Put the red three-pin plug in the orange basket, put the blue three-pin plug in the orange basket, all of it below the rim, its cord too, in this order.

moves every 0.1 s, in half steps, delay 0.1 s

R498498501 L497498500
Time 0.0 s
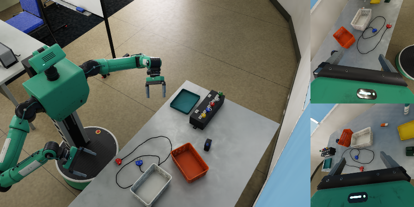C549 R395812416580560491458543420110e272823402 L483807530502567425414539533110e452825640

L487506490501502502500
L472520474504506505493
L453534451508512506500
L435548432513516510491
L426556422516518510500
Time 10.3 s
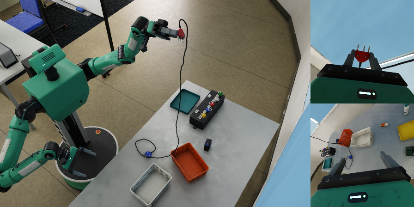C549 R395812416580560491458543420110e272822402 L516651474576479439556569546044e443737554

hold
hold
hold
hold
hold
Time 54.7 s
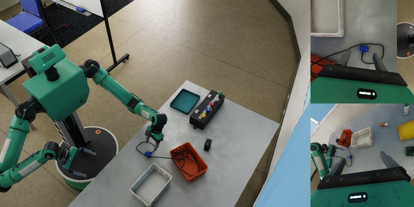C549 R395812416580560491458543420110e272823402 L471857471470592474437501578069e443851553

L487508503e503498503
hold
hold
L500502503500502500495
L500526503e509498516
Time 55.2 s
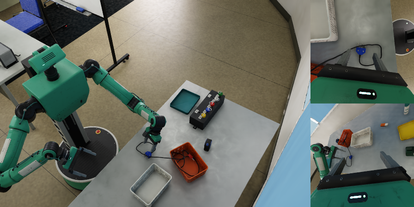C549 R395812416580560491458543420110e272822402 L469859471467591476442500582069e444852555

L503550503500500500497e516500534
L501558504e516500534
L496552501e509502526
L489544496e499508511
L486540493e490514501
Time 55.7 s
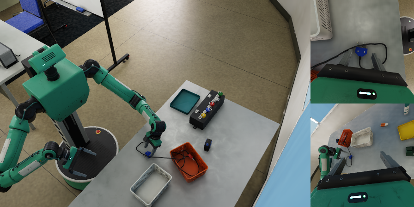C549 R395812416580560491458543420110e272822402 L468872471467591477443500582062e447852562

L486534493e489512496
L489524493
L492518496
L494512500500500500460
L498504501500500500460
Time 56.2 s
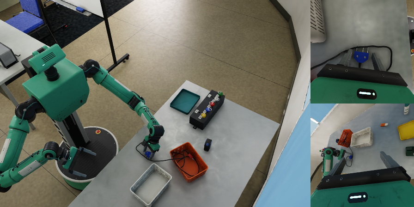C549 R395812416580560491458543420110e272822402 L465880469467591477443500582058e444856562

L498500501500500500460
L498500501500500500490
L500500503500500500490
L500500503500500500490
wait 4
L501496504499498498500
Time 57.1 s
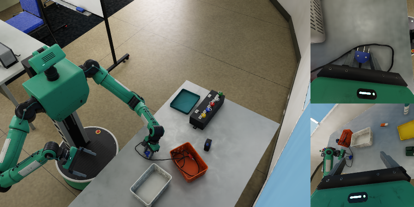C549 R395812416580560491458543420110e272822402 L465881469467591477443500582044e444856562

L505492506499498496500
L511488509501498492500
L513488512501498489500
L519490516501496486500
L524490519500496482500
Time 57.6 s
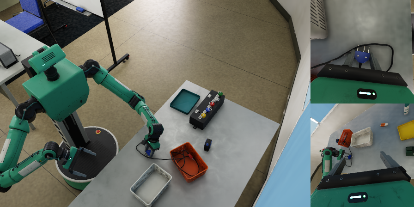C549 R395812416580560491458543420110e272822402 L468879471474594476441504581044e445856564

L530486519500502479500
L531480518501508476500
L533470514499518472500
L533462511498532467500
L534448506500546466500
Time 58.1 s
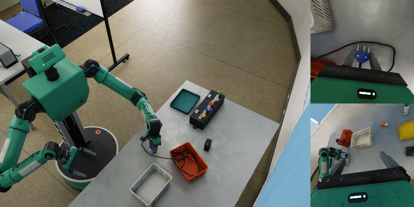C549 R395812416580560491458543420110e272822402 L477873475495597477452517586044e449853569

L533436501503558463500
L537426497505566462500
L541422496505568462500
L550422497506568461500
L560426499506566458500e530436511
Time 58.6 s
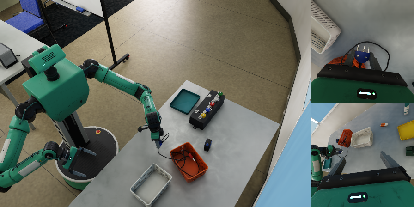C549 R395812416580560491458543420110e272822402 L488855474516596477515521597044e457839570

L570428499506560461500
L577430501507554465500
L578432502510550468500
L576434503513550468500
L566434504514552467500
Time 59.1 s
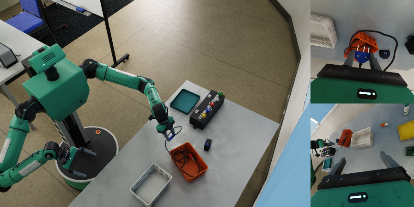C549 R395812416580560491458543420110e272822402 L508836474534590471567499574044e464822572

L555434506516554466500
L542432509517556464500
L532434510521558463500
L523436509523556465500
L516442510521550466500
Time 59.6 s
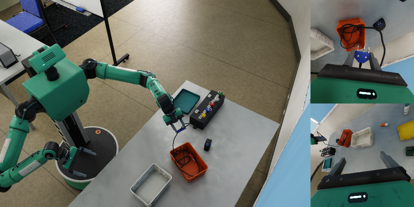C549 R395812416580560491458543420110e272822402 L521818475545582465589463526044e467810575

L511452507518540472500
L507462505515532477500
L505474506511522485500
L504484505506512492500
L501492502502506496500
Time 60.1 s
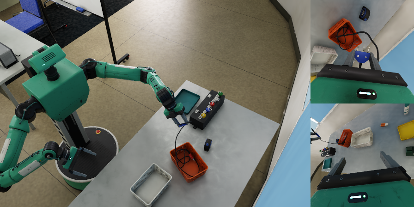C549 R395812416580560491458543420110e272822402 L524808476550578462582443492044e469803578

L498496501500502497500
hold
hold
hold
hold
L501504502503504500500
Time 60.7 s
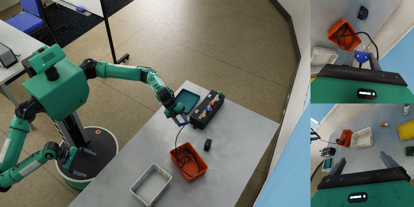C549 R395812416580560491458543420110e272822402 L524807476551577462581442490044e469803578

L506510498507508499500
L513522494513514497500
L520532493519522494500
L529546488523530493500
L534556484528538492500
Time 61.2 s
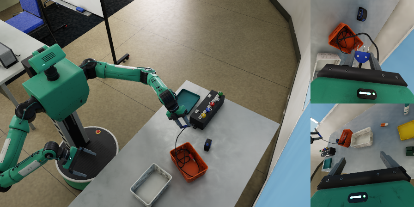C549 R395812416580560491458543420110e272822402 L528813475548580464578442475044e468803575

L537562482530542493500
L536564480532542494500
L530562480527538495500
L522554479521534497500
L512548480517526499500
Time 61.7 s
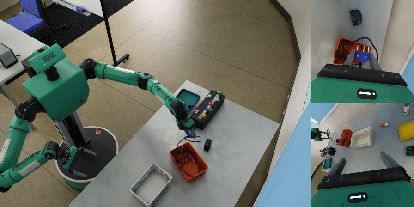C549 R395812416580560491458543420110e272822402 L537830469539587471558452434044e465802561

L505542478512520498500
L499538474507518496500
L496534474506518495500
L495526470504522489500
L497518466503526485500
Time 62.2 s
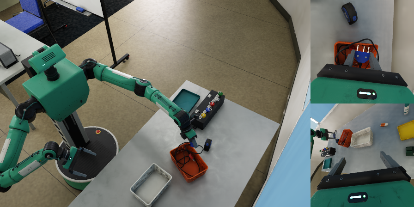C549 R395812416580560491458543420110e272822402 L539843462535590473541460418044e460803548

L497512463502530480500
L496508459502532477500
L496506459503534476500
L492504462505532478500
L484506472509530482500
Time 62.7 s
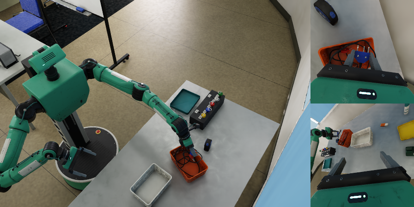C549 R395812416580560491458543420110e272822402 L539847451542584465507458409044e457805542

L477510483511526488500
L471516493514524498500
L464522504518522506500
L461524510521518509500
L463528515521516509500
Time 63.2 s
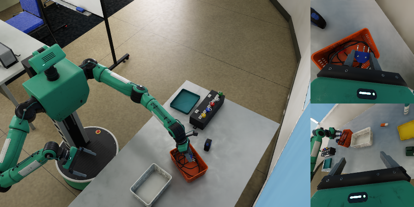C549 R395812416580560491458543420110e272822402 L533851446539585465481470407044e455807539

L470532520518518509500
L478538521515518505500
L487542522513518502500
L495544522512518498500e495510494
L503542521507518496500
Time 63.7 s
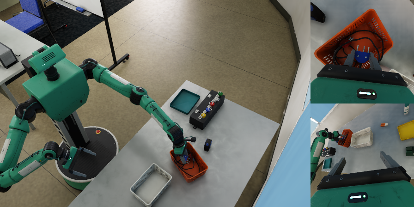C549 R395812416580560491458543420110e272822402 L527862449528592474466484407044e453810538

L507538520506518495500
L506532519505514496500
L503524516505510496500
L502516512502508496500
L499510508
